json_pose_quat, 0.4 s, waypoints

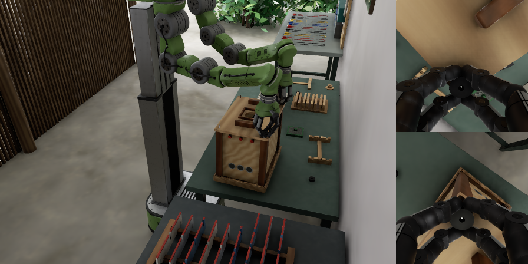R 529 -343 309, 0 0 -100, -83 -56 0, 0, tips 19 -7 146, 18 9 146, -18 6 146, -18 -6 145. L 550 -43 309, 0 0 -100, -73 68 0, 0, tips 19 5 146, 18 -8 147, -18 -7 146, -18 5 147. Base. Camera 691 -1559 1085, -30 79 -54, 94 33 -4
{"right": {"position": [0.529, -0.343, 0.309], "rotation": [0.000, -0.884, 0.467, 0.001], "gripper": 0.000, "thumb": [0.019, -0.007, 0.146], "index": [0.018, 0.009, 0.146], "middle": [-0.018, 0.006, 0.146], "ring": [-0.018, -0.006, 0.145]}, "left": {"position": [0.550, -0.043, 0.309], "rotation": [0.002, 0.398, -0.917, -0.002], "gripper": 0.000, "thumb": [0.019, 0.005, 0.146], "index": [0.018, -0.008, 0.147], "middle": [-0.018, -0.007, 0.146], "ring": [-0.018, 0.005, 0.147]}, "base": [0.000, 0.000, 0.000]}

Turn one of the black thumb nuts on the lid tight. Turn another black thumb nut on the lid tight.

{"right": {"position": [0.528, -0.342, 0.310], "rotation": [0.000, -0.583, 0.812, 0.000], "thumb": [0.019, -0.002, 0.144], "index": [0.018, 0.002, 0.143], "middle": [-0.018, -0.004, 0.142], "ring": [-0.018, 0.002, 0.142]}, "left": {"rotation": [0.001, -0.055, -0.998, -0.001], "thumb": [0.019, 0.000, 0.144], "index": [0.018, 0.002, 0.143], "middle": [-0.018, 0.004, 0.142], "ring": [-0.018, -0.005, 0.142]}}
